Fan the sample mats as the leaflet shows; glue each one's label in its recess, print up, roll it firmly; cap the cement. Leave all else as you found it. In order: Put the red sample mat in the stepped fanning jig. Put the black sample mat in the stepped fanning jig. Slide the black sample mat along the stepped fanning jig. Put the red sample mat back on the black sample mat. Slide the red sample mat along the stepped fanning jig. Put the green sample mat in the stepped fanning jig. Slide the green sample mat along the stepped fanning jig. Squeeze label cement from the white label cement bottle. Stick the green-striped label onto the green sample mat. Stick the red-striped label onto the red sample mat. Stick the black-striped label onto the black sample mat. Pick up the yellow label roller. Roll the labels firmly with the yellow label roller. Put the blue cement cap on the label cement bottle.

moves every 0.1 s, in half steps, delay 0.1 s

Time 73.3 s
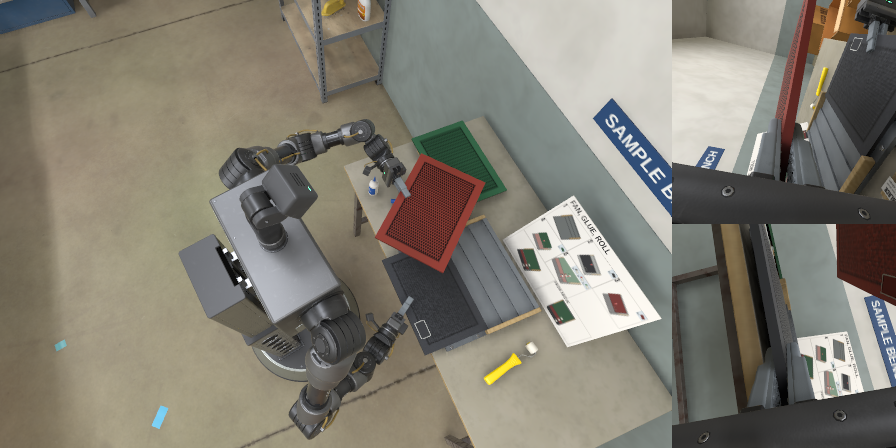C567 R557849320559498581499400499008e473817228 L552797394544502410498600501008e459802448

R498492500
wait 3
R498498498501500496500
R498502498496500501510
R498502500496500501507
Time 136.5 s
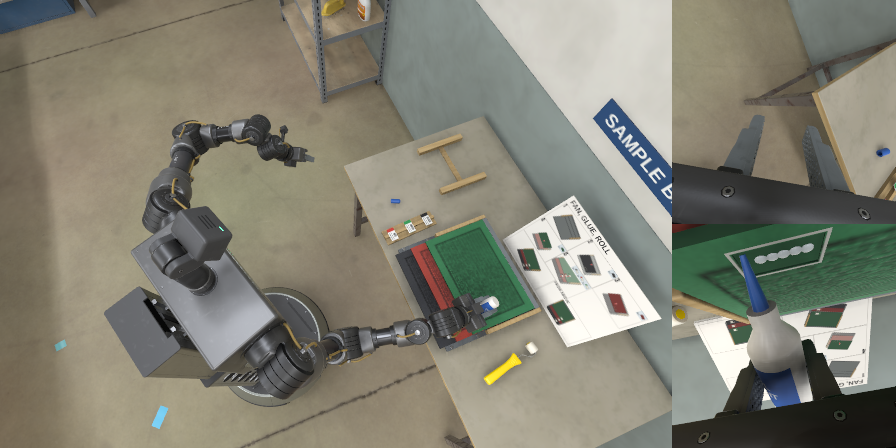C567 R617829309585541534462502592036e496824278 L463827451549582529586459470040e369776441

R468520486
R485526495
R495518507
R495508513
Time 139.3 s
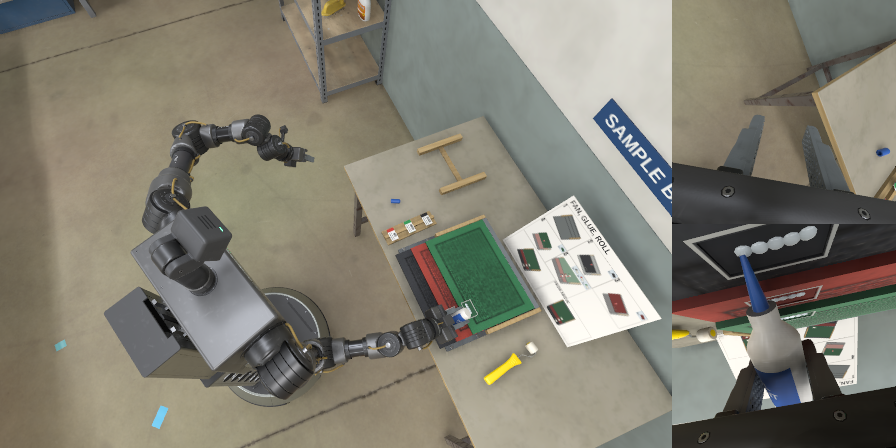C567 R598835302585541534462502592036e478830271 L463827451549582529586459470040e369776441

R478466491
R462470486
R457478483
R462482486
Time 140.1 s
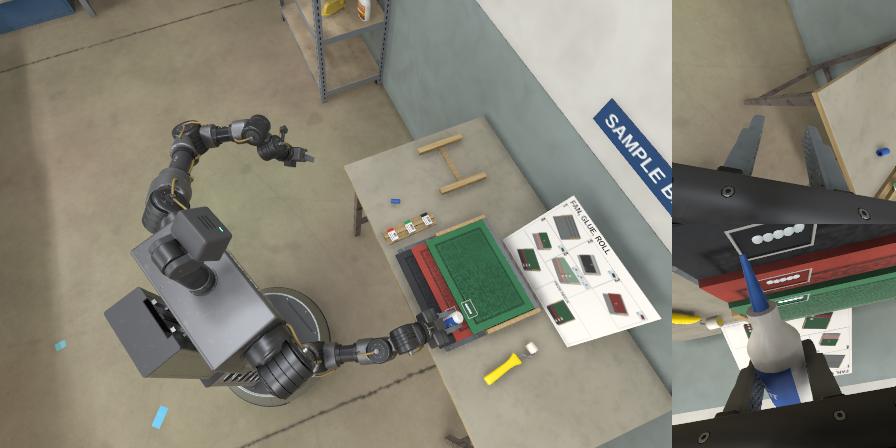C567 R590827299585541534462502592036e472831268 L463827451549582529586459470040e369776441

R497486507495494495500
R494474518486488491500
R484472538470472482500e509502486
R475480563454458475500e509502476
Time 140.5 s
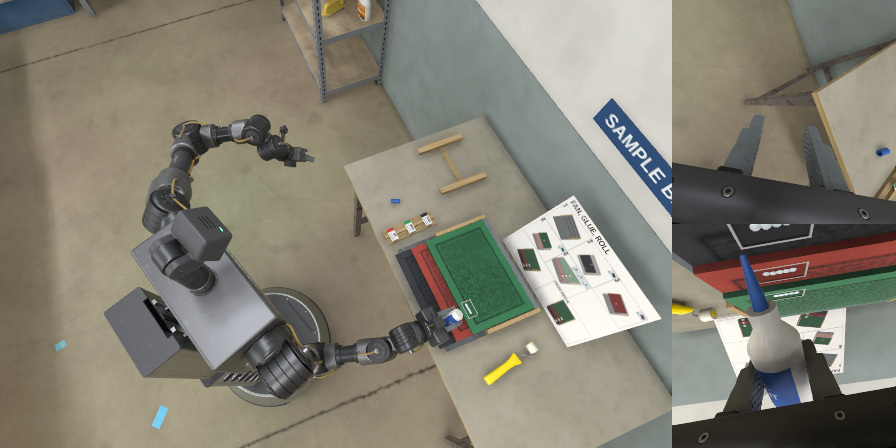C567 R589824301584540536457509590036e472831267 L463827451549582529586460470040e369776441

R463488586441446466500e508502470
R457490603438442460500
R449494615437440456500
R445498624441442453500
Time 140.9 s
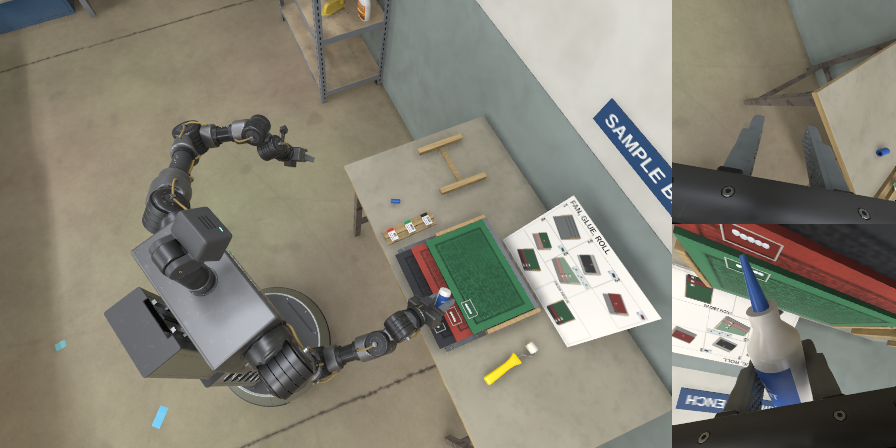C567 R582822318578538550438551559036e474831263 L463827451549582529586460470040e369776441

R442502629442444451500
R441504633446446450500e503498524
R443506633453450451500e509496531
R441506633455450450500e513496532
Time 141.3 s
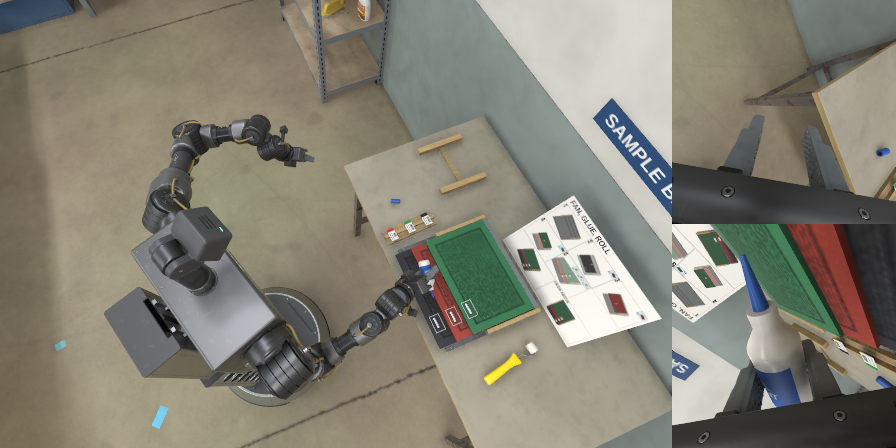C567 R571822343569535564447584510036e475831265 L463827451549582529586460470040e369776441

R442510631458452450500
R442512629460454449500
R442514629462454447500
R440514630463454444500
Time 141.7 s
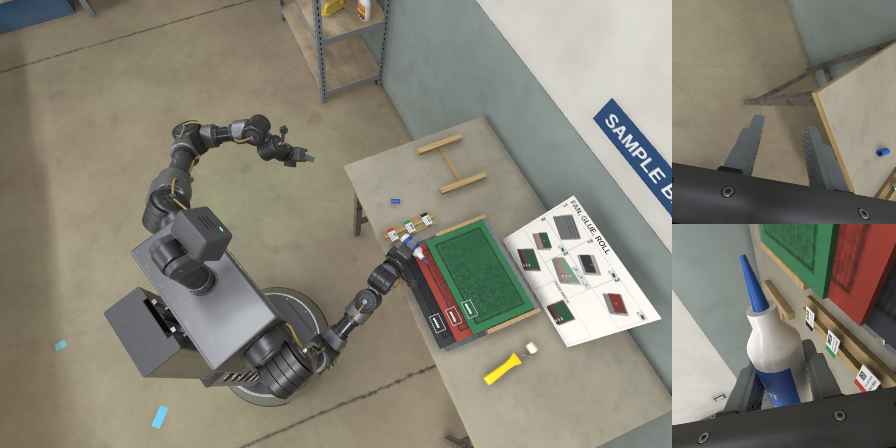C567 R560824369558533574481594473036e478830271 L463827451549582529586460470040e369776441

R440516630465454444500e542482544
R442518629469454441500e545478550
R442520629470454439500e551472555
R442522629472452435500e558466559
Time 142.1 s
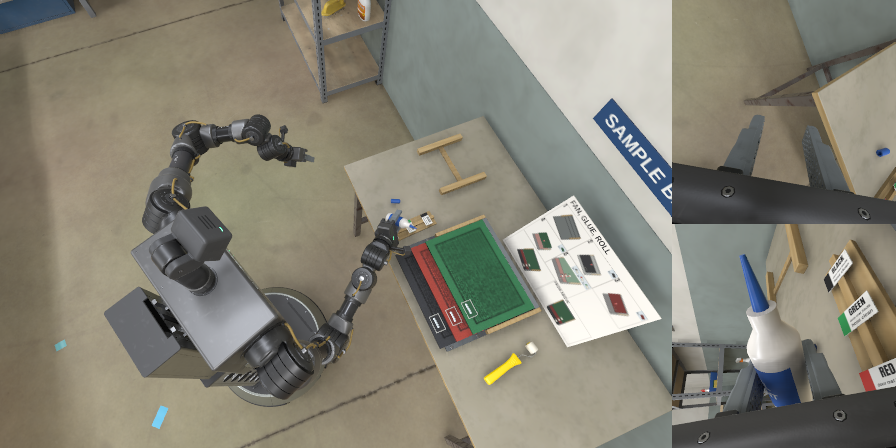C567 R548828394546531583528584453036e486827279 L463827451549582530586460470040e369776441

R441522625473450430500e559460565
R442524621474448426500e558452571
R445526614477448423500
R451528605479448423500
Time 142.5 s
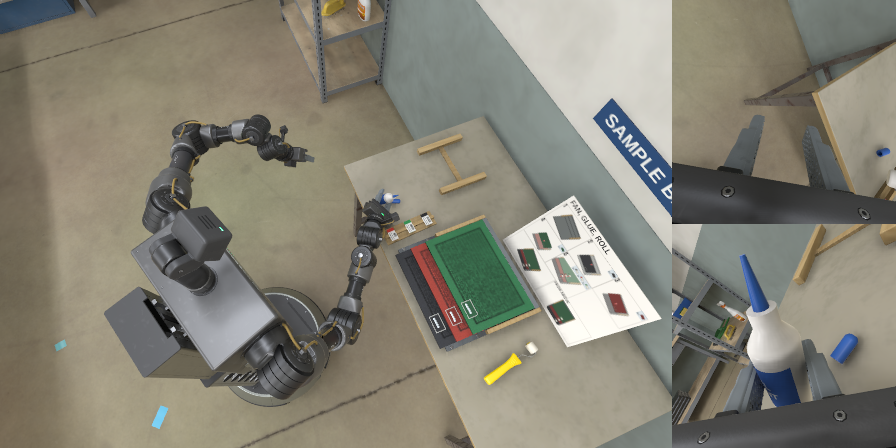C567 R535833421529527592582543461036e500817295 L463827451549582530586460470040e369776441

R460526582485454430500
R470526562487462441500
R479532537494474462500
R490538519496486480500
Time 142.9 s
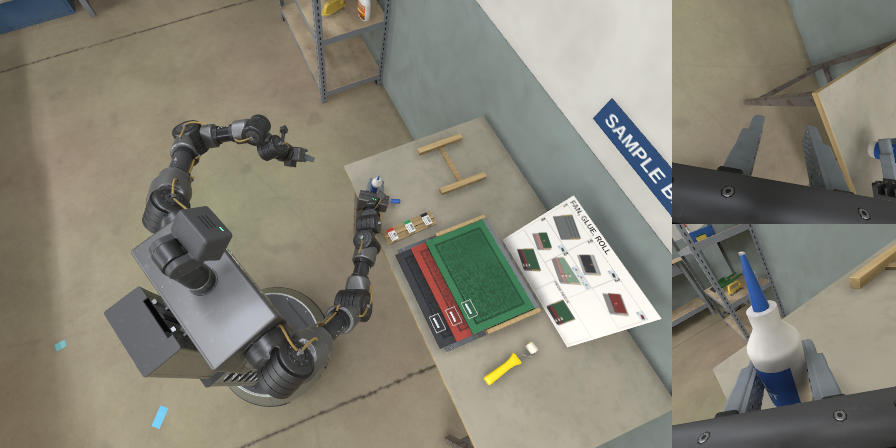C567 R529839434515526595598504483036e506806308 L463827451549582529586460470040e369776441

R497538505
R498526500500500498532
R500514498
hold
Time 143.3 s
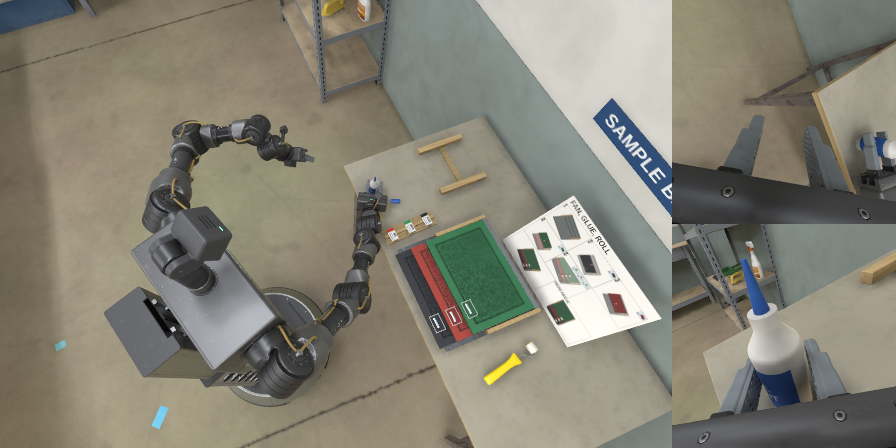C567 R529845435514526595599501485048e504805311 L463827451549582529586460470040e369776441

hold
hold
hold
R498490482
R495480460
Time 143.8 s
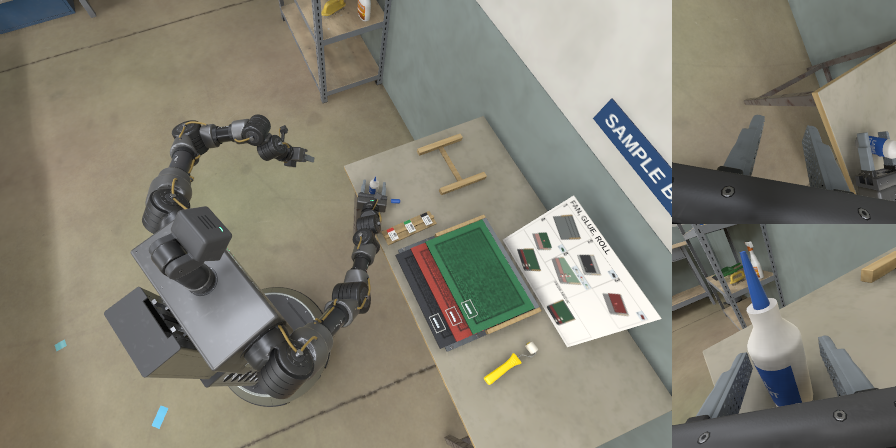C567 R528845435514526595599501485068e504805311 L463827451549582529586459470040e369776441

R493470438
R493464430498502500496
R507466429488518503500e506538425
R528474431475536507500e491530449
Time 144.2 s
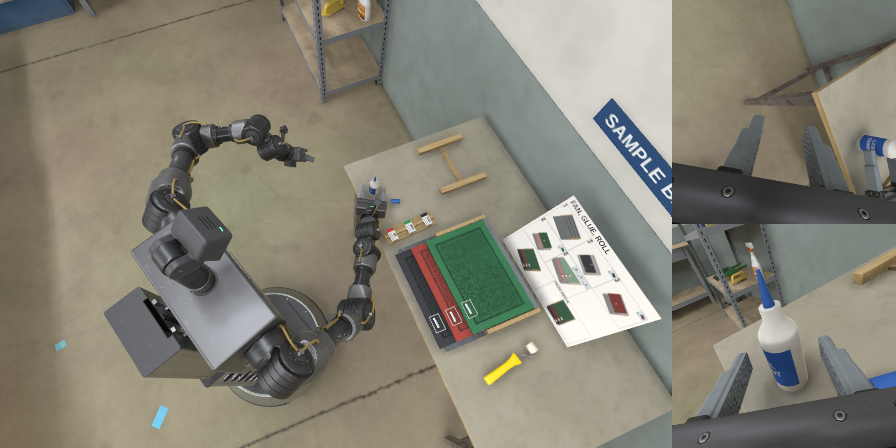C567 R527839423516528595599501483068e508813293 L463827451549582529586459470040e369776441

R557482422462556514500
R581490409455570520500e512494497
R595500398453578529500
R598508393456580534500
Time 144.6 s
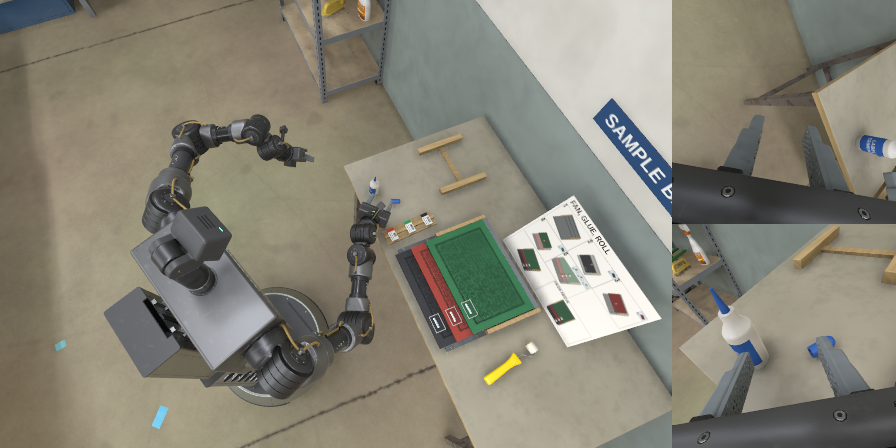C567 R539836407544552573585501448064e509814290 L463827451549582529586459470040e369776441

R590516403461576537500
R573522421469568535500
R548522449478552529500
R532518469484536520500
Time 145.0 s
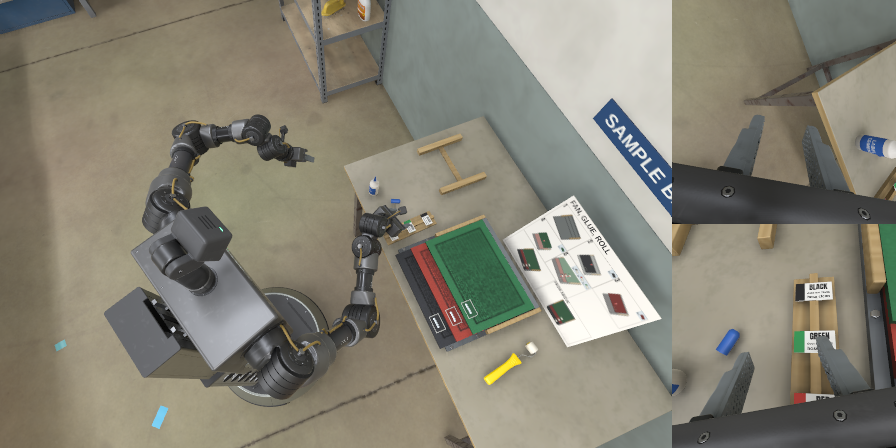C567 R553839391554575538556501417064e511811295 L463827451549582529586460470040e369776441

R515512486492518510500
R507504494497508505500
hold
hold
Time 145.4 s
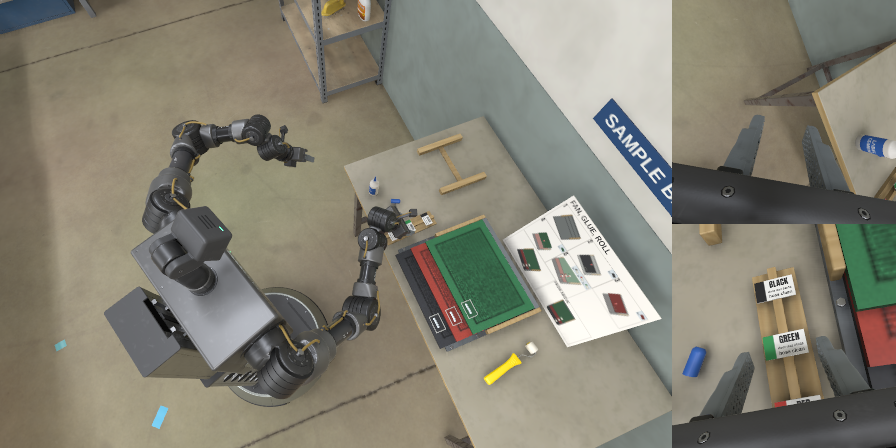C567 R558841387552582524541500409064e511808300 L463827451549582529586460470040e369776441

hold
R509510504
R516520509500500498500
R521526510
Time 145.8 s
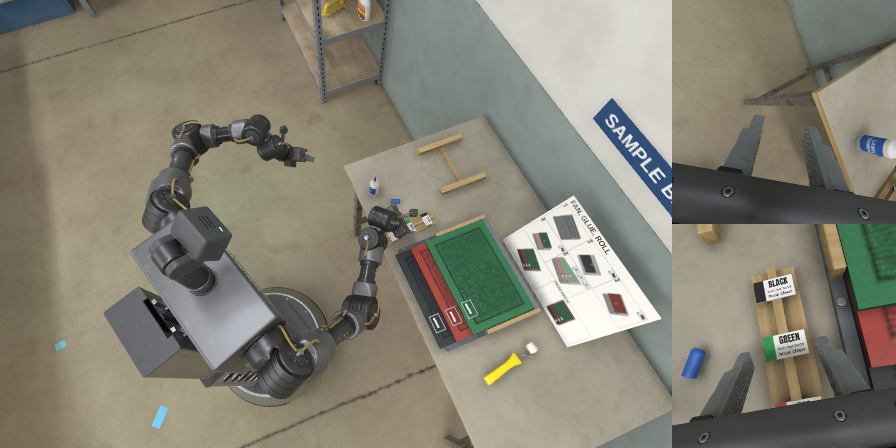C567 R559842388552582524541500409064e511808300 L463827451549582529586459470040e369776441

R518524508
R516520507
R511514504
R505508503
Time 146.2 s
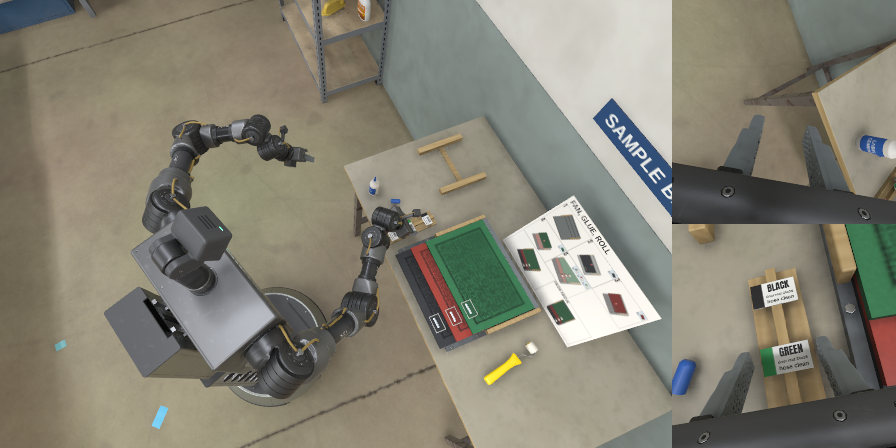C567 R562847389552582523541500409064e510807303 L463827451549582529586459470040e369776441

hold
R500500500
R500498500500500500481
hold
R500500500
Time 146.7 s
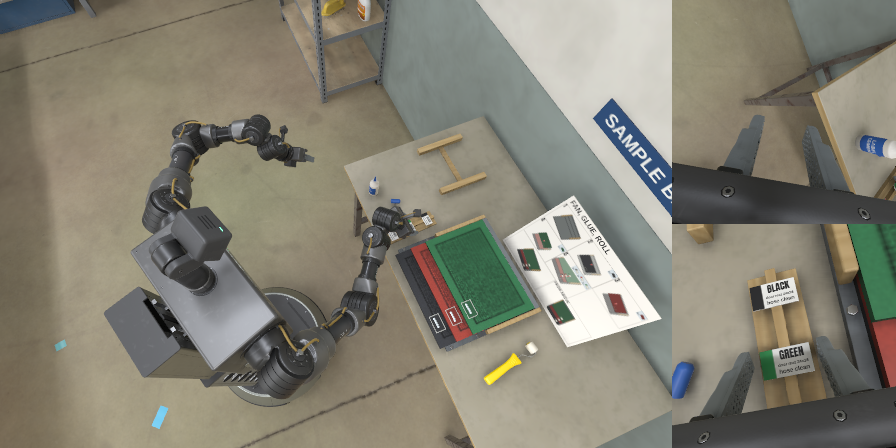C567 R562847390552582523541500409060e510807303 L463827451549582529586459470040e369776441

hold
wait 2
R500500498500500500495
hold
hold
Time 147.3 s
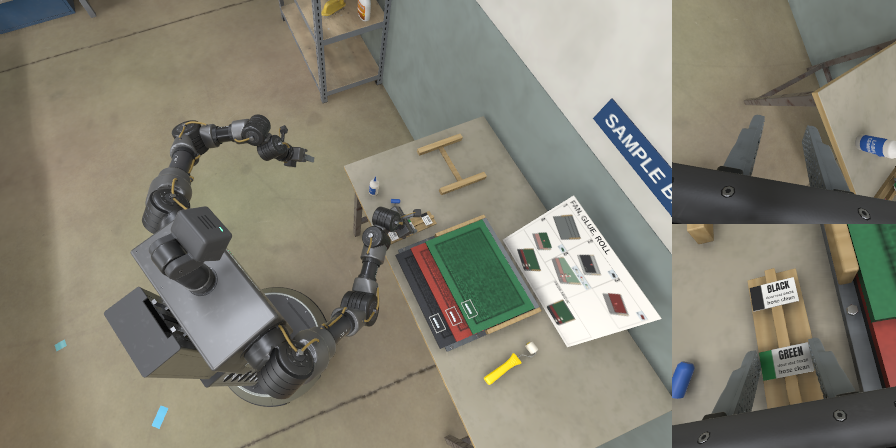C567 R562847389552582523541500409049e510807303 L463827451549582529586459470040e369776441

hold
R500480500
R503460497
R514446479
R528452451500502500500
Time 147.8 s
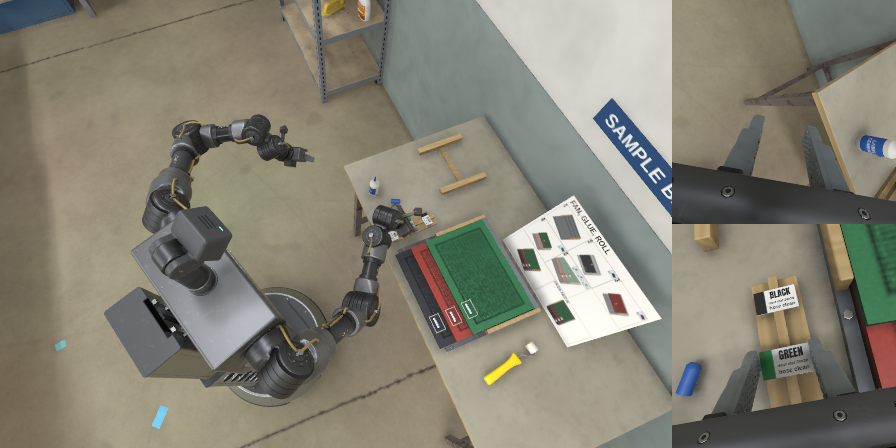C567 R563843389552582523541500409049e511806303 L463827451549582529586459470040e369776441

R547464416
R561478393500502500500
R568488379500502500500
R568492377
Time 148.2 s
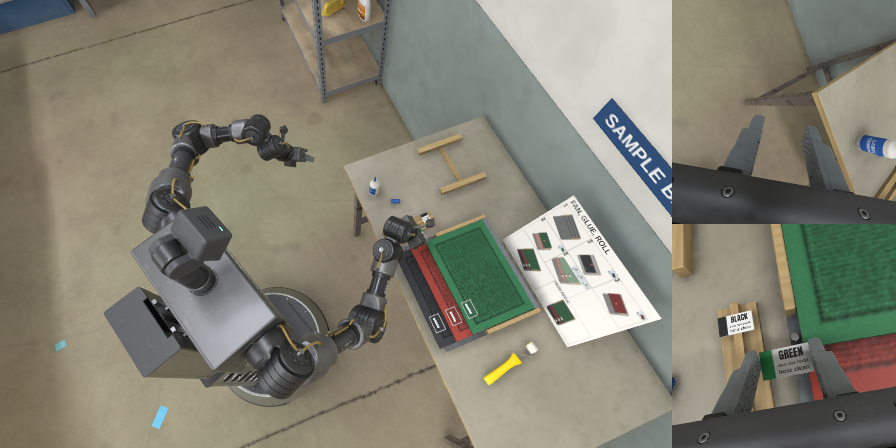C567 R572836373553582523540500408049e516809292 L463827451549582529586459470040e369776441

R568492377
R568494377500502500500
R568498379500504500500
R570500377
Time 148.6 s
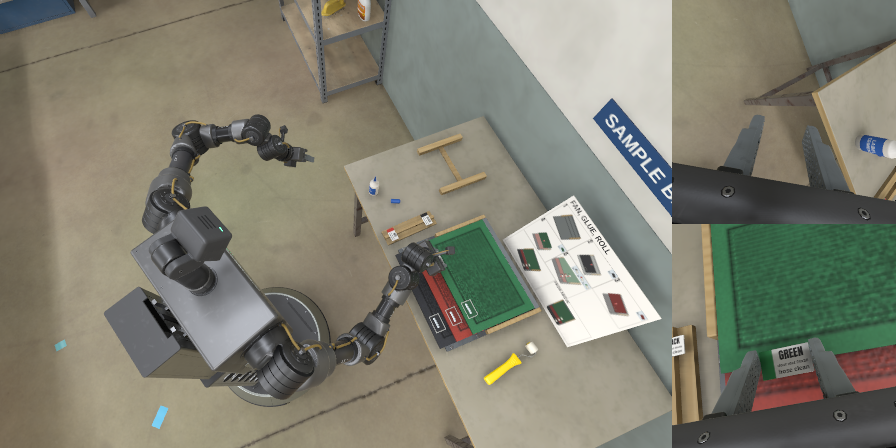C567 R587835346553582523539501408049e513817276 L463827451549582529586459470040e369776441

R570502377e494512462
R568504377
R565508382498504500500
R559512393e508498478
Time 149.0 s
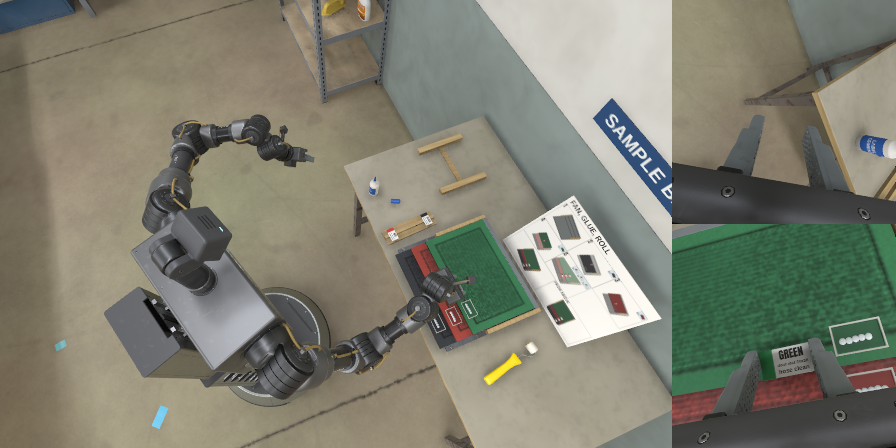C567 R598835325553582522538500408049e512818271 L463827451549582529586459470040e369776441

R547510416e516494472
R532508442e513496477
R514506470
R506502489
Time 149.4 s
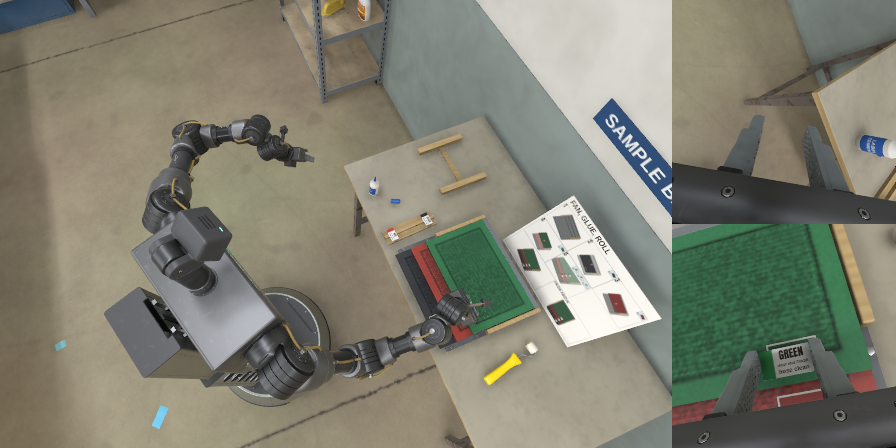C567 R607837310553582521537500407049e514818267 L463827451549582529586460470040e369776441

hold
hold
hold
R504512501
